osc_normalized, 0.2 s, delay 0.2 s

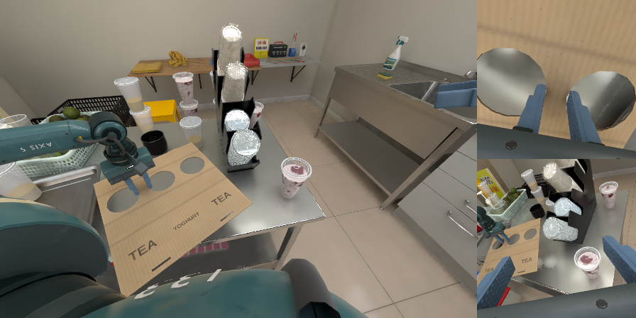R 454 -197 474, 40 83 -40, 86 -49 -15, 110. L 330 406 163, 0 1 -100, -84 54 1, 28. Base. Head 18 42. Camera 109 26 575, 71 23 -67, 31 -95 0

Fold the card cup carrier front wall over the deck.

[0.000, 0.000, 0.000, 0.000, 0.000, 0.000, -1.00, 0.000, 0.000, 0.000, 0.000, 0.000, 0.000, 0.56, -0.027, -0.125, 0.133, 0.000, 0.000]
